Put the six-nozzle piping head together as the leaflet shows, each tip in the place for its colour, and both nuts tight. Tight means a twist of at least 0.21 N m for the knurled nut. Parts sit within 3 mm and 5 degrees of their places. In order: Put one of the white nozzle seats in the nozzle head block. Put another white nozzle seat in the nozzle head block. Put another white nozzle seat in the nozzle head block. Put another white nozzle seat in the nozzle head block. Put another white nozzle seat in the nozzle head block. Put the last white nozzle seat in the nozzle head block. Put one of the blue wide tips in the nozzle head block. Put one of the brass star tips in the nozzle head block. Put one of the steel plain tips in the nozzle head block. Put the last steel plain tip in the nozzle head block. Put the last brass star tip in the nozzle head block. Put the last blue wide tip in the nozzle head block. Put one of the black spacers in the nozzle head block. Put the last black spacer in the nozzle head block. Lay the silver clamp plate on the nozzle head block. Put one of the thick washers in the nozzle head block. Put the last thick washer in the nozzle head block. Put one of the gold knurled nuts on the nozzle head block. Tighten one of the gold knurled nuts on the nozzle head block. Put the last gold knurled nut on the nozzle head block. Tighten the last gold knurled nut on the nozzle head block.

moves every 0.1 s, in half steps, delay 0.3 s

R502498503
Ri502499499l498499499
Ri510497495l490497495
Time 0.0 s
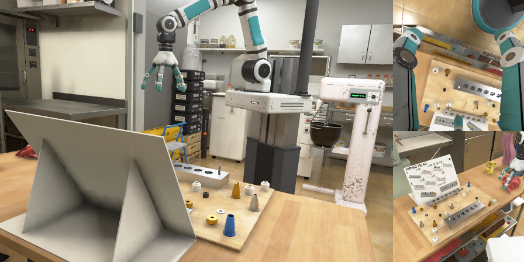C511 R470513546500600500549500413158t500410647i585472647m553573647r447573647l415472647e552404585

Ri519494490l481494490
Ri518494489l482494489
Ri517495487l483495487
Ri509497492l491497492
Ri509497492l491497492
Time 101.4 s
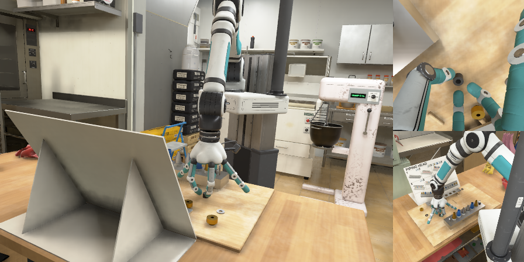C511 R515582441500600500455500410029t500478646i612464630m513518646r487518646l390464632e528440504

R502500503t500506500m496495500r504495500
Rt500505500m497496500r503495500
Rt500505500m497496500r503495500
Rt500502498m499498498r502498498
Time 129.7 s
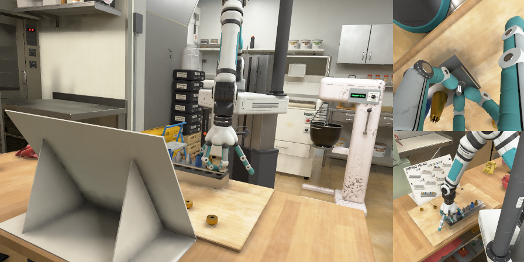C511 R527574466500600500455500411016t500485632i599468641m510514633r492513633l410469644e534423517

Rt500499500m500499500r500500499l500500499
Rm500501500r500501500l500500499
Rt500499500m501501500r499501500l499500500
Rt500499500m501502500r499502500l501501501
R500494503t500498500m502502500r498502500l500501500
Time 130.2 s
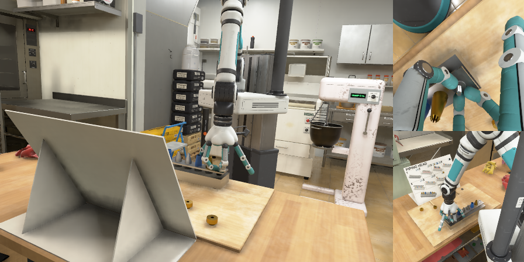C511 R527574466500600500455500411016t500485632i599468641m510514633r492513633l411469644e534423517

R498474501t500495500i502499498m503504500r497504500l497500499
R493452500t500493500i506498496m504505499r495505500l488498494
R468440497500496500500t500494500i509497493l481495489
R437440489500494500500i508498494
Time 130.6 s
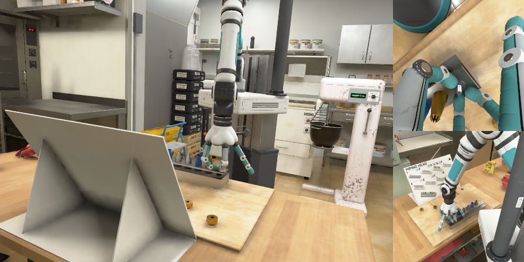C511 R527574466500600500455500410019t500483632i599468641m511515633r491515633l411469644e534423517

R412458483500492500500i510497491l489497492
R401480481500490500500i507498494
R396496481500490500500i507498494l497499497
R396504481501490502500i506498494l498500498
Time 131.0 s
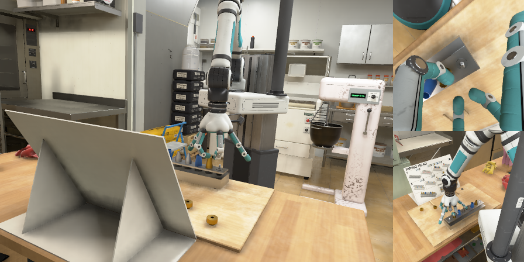C511 R519562465500600500458500409032t500476633i605466637m514520632r486519633l393465635e531418524

R396510481500490503500i503499497l497499497
R398514481498490501500i502499498
R398518481498490501500i503499497
R398520481500490503500
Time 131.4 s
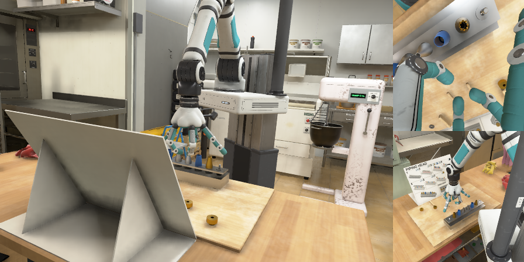C511 R497561460501600500465500406033t500476632i611464631m514520632r486520633l390464632e521421523

R400522483500490503500i501500499
R400524483500490500500i502499498
R400528483500490500500i502499498
R401530481500490503500
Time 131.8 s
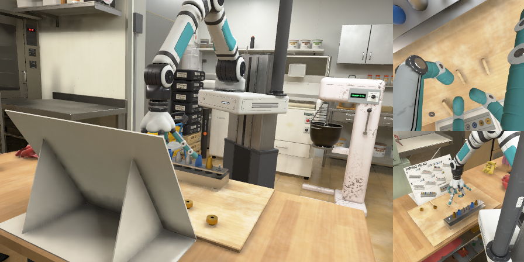C511 R474565455501600500472500404033t500475632i612464630m514520632r486520633l388464630e509430518

R402530483500490503500
R402532483498492501500
R404534482498492501500
R412534483498492501500i499500500
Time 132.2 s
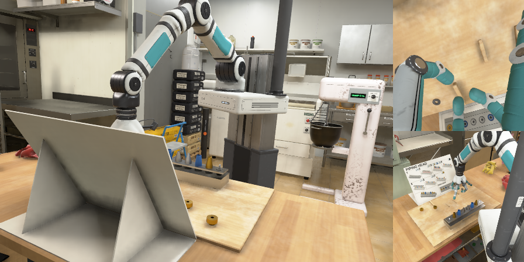C511 R451571450501600501480501402033t500475632i613463629m514520632r486520633l388463630e497444514

R432532489498492501500
R455526493
R480512497498498504500
R496500501i501500500
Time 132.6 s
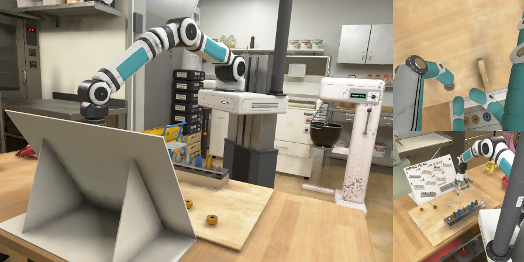C511 R430579445501600501487501401033t500475632i613463629m514520632r486520633l388463630e487464512

Ri500500501
Ri500500501
R501500502
R501508502
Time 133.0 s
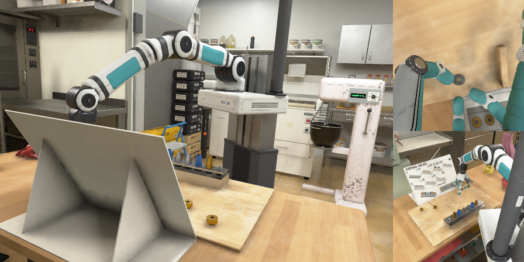C511 R424583444500600500489500401033t500475632i613463629m514520632r486520633l388463630e484472512

R501516502i501500499
R501518502
R501516502t500502500m499499500r501499500l499500499
R502512503t500505500m497496500r503496500
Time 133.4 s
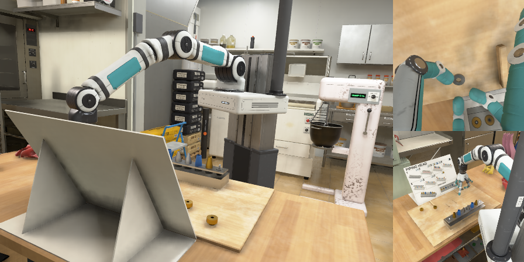C511 R424584444500600500489500401033t500475632i611463630m514520632r486520633l388463630e484473512

R501506504
Rt500504500m497496500r503496500
Rt500504500m497496500r503496500
R502500503t500504500m497496500r503496500
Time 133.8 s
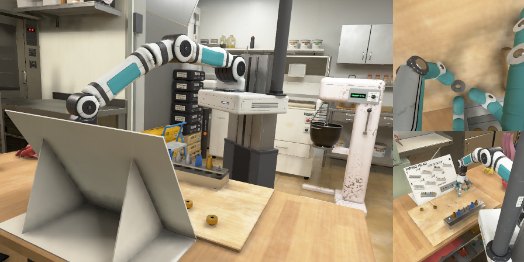C511 R424588444500600500489500401030t500478632i611464631m514519633r487518633l389464631e484476511

Rt500504500m497496500r503496500
Rt500505500m497496500r503496500
Rt500500499m500499500r500499500
Rt500503497i501500499m498497497r502497497l499500499
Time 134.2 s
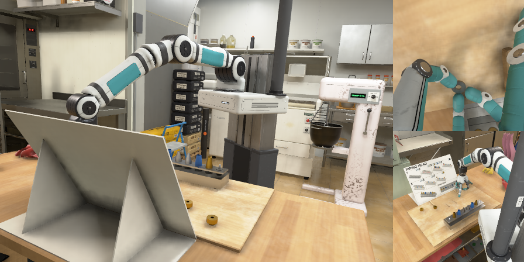C511 R424588444500600500489500401018t500483632i611464631m510514633r490514633l389464631e484476511

Ri499500501l501500501
Ri498501502l502500501
Ri498501502l502500501
R501496504l501501501
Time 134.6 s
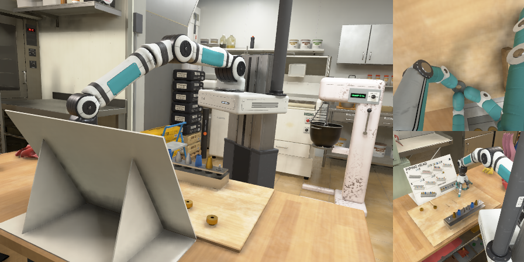C511 R424588444500600500489500401016t500484633i611464631m509513633r491512633l390464631e484476511

R501490504l505502504
R502482503
R502478503t500504498i498500501m498496498
R501484502t500505497i497501502r503497497l504501503
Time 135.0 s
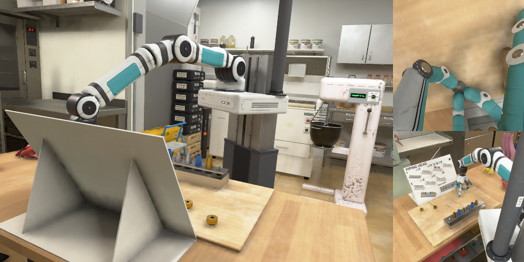C511 R424588444500600500489500401016t500484632i609465633m509513632r491512633l392465633e484476511

Rt500506496i497501502m498495497r503496497l504501503
Ri494502504m497495496l504501503
Rt500507495i494502504m497494496r504495496l503501502
R502494506i494502504l503501502
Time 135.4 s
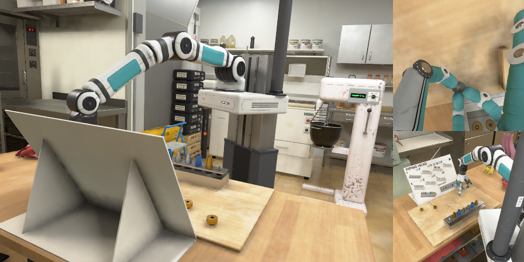C511 R424585444500600500489500401016t500484633i606466635m509513633r491512633l397467637e484473512

R512482516500502500500t500508494i493502504m497493495r505494495
R522464529500506500500i493502504m496493495l503501502
R536450548500510500500t500509494i493502504l503501502
R549442566502512499500
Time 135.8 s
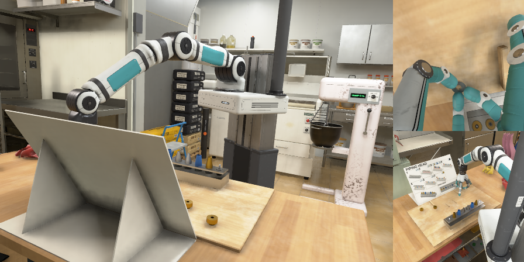C511 R424585444500600500489500401016t500484633i600468639m509513633r491512633l401468640e484473512

R557440573502512499500i496501502l502501501
R558444574499514498500
R557448577499514498500
R559450579502514499500l502501501
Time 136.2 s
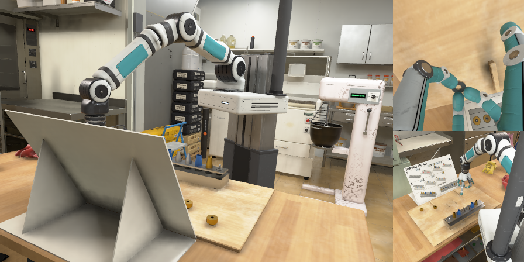C511 R431575453500600500482500402016t500484633i592470644m509514633r491512633l404469642e488454516

R561456579502514499500
R563462581502516499500
R563470585502516499500i499501501m497492494l502501501
R563482585502516499500
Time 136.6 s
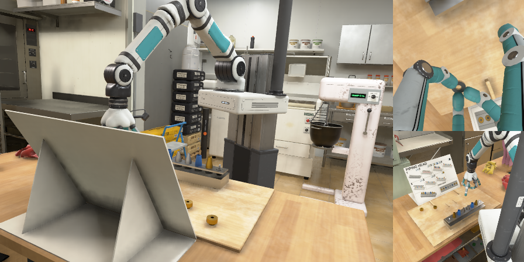C511 R444564470500600499472499404015t500484633i590470645m509514633r491512633l406470643e496432526

R559510576502514499500
R549538563500512497500l502500501
R530550540
R510546517502502499500
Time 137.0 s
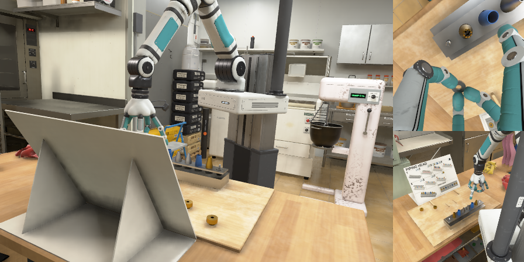C511 R458558488499600500461499408015t500484633i590471645m509514633r491512633l408471644e505418537

R502526506
hold
hold
hold
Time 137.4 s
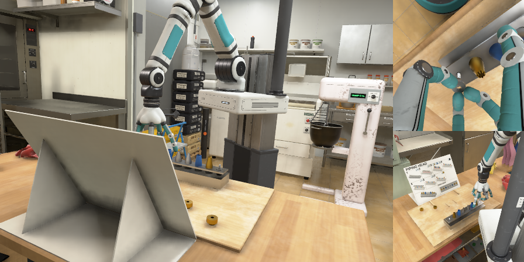C511 R465567497501600500456500410015t500484633i589471645m509513633r491512633l410471645e503419537

R501498502
R501500502
R501504502
R501506502
